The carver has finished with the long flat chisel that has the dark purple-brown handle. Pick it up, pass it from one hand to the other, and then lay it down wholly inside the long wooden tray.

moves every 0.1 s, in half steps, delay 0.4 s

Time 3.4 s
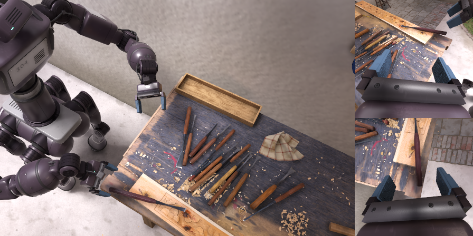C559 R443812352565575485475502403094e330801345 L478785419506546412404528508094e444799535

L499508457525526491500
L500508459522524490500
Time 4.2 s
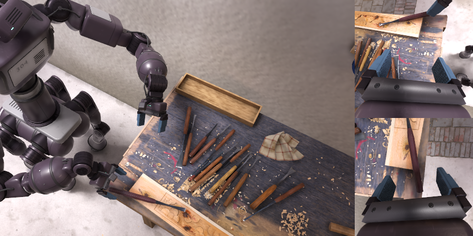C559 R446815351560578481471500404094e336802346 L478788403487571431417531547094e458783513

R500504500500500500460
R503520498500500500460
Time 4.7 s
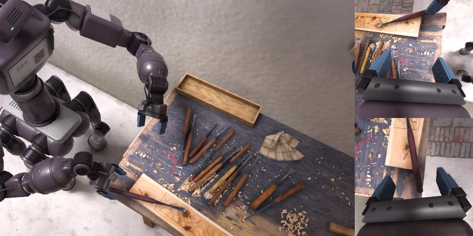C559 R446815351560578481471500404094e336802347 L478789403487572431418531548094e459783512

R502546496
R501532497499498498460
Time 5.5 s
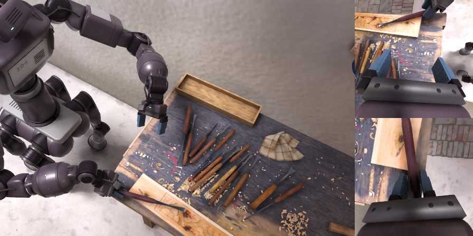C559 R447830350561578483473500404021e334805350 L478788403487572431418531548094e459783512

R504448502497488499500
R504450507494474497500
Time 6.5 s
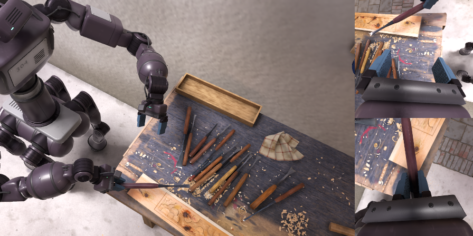C559 R449815353566575498506492400021e336794340 L478788403487572431418531548094e459783512

R518480524491464496500
R520480523491464496500
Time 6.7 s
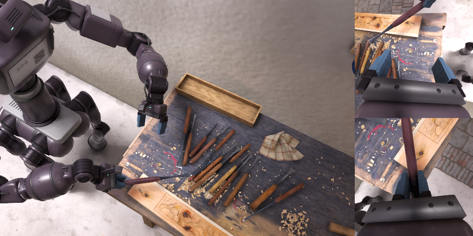C559 R452811355567574507524488404021e337791338 L478788403487572431418531548094e459783512

R519484526491462496500
R519486526491462496500
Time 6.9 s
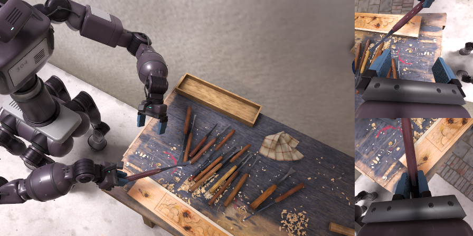C559 R453809357566574512533486407021e339788336 L478788403487572431418531548094e459783512

R520488528493464495500
R520488528493464495500
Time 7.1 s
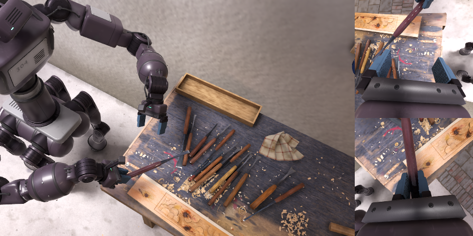C559 R456806360565574520548481415021e342786336 L478788403487572431418531548094e459783512

R520490528491464496500
R519490526491466496500
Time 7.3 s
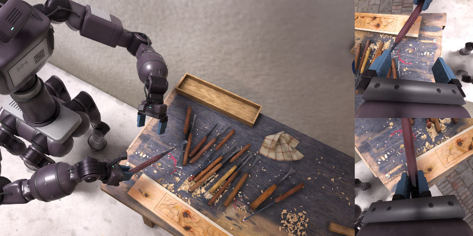C559 R458805363562574527560478423021e345784335 L478788403487572431418531548094e459783512

R516492521495472496500
R511496515496480498500
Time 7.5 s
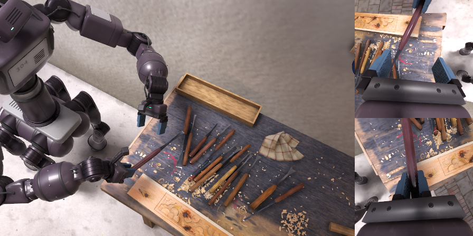C559 R460804366559573533569475433021e349782336 L478788403487572431418531548094e459783512

R506498506
R501498502499498498500
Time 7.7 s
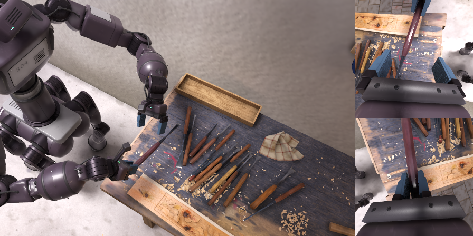C559 R462803368556574537576472441021e353780337 L478788403487572431418531548094e459783512

R500498500
hold
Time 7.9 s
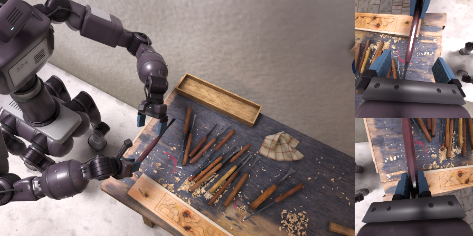C559 R464802370553574541581470449021e355780337 L478788403487572431418531548094e459783512

hold
hold
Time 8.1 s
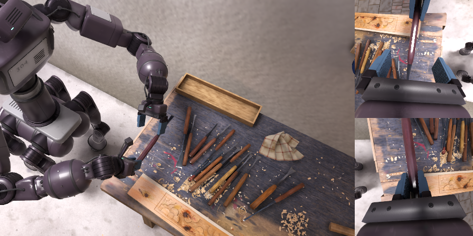C559 R464802371553574542582469451021e355779337 L478788403487572431418531548094e459783512

hold
hold
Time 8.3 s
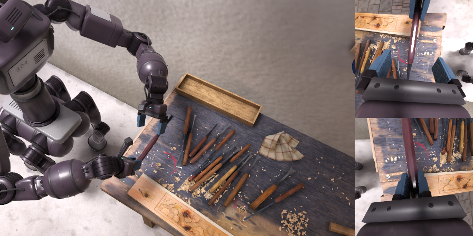C559 R464802371553574541582469451021e356779337 L478788403487572431418531548094e459783512

hold
L500510491500500500460
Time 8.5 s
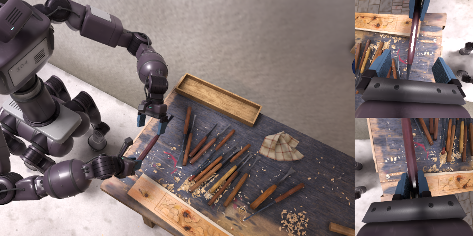C559 R464802371553574542582469451021e356779337 L478788403487572431418531548094e459783512

L501524481500500500460
L500536472500502500460
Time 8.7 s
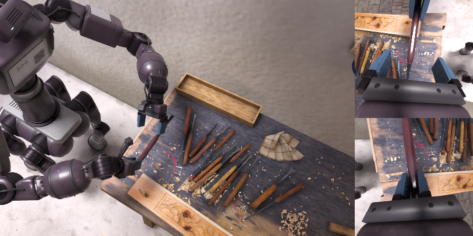C559 R464802371553574541582469451021e356779337 L478788403487572431418531548094e459783512

R500500500502498499500 L500542468
L502538471502500499464
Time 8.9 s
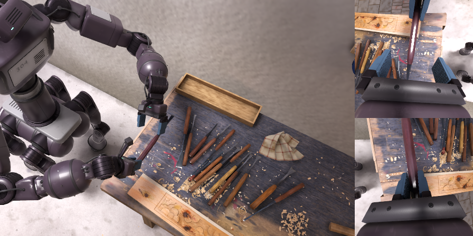C559 R464802371553574541582469451021e355779337 L478789403487572431418531548094e459783512

L501530477
L502522483500500500500
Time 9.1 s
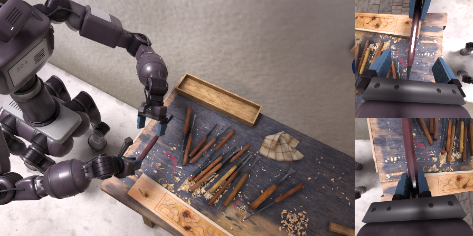C559 R464802371553574541582469451021e355779337 L478793400486572432418531549082e458784510

L499516487500500500460
L501510493500500500460
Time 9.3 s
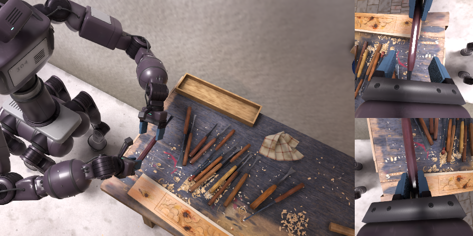C559 R464802371553574542582469452021e355779337 L478796397486572432418531549060e457785507

L500504496500500500468
hold
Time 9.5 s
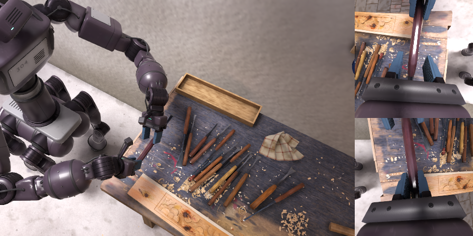C559 R464802371553574542582469452021e355779337 L478799395486572432419531549046e456786505

hold
hold
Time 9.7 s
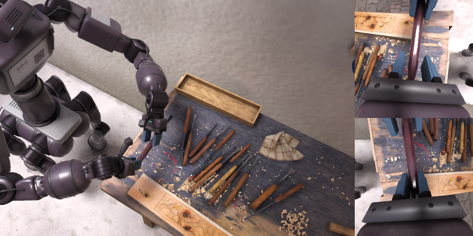C559 R464802371553574542582469452021e355779337 L478801393486572432419531549025e456786504

hold
hold
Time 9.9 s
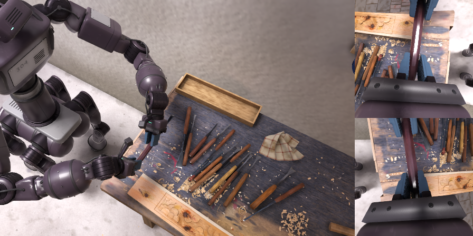C559 R464802370553574542582469451021e355779337 L478801393486572432418531549021e456786504

hold
hold
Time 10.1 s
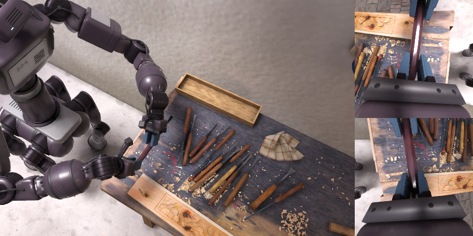C559 R464802370553574542582469451021e355779337 L478801393486572432418531549020e456786504

R501500502500500500520
hold
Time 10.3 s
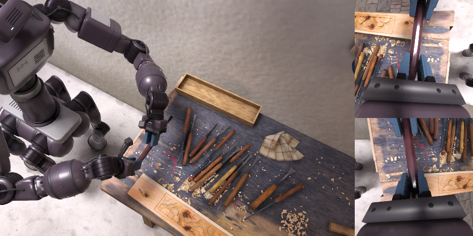C559 R464802370553574542582469451021e355779337 L478801393486572432418531549020e456786504

hold
hold
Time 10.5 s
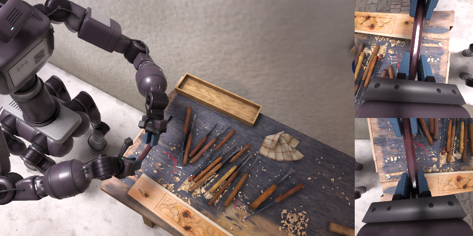C559 R464802370553574542582469451021e355779337 L478801393486572432418531549020e456786504

hold
R499500498
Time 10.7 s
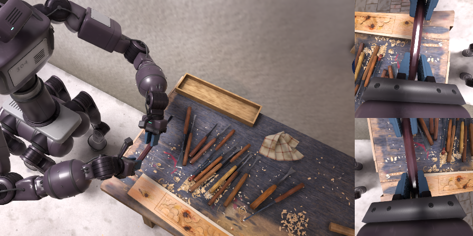C559 R464802371553574542582469451021e356779337 L478801393486572432418531549020e456786504

R493494495500500500540 L507500508
R484480488500500500540 L519500526498496501500
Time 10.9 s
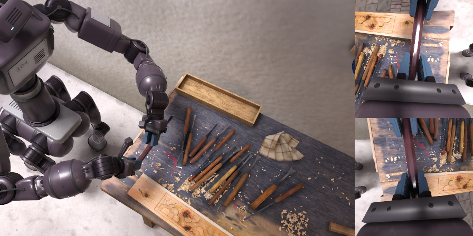C559 R464802371553574542582469451040e356779337 L478801393486572432418531549020e456786504

R470464476500500500540 L535500545499488503500
R454452464 L547500558498478505500
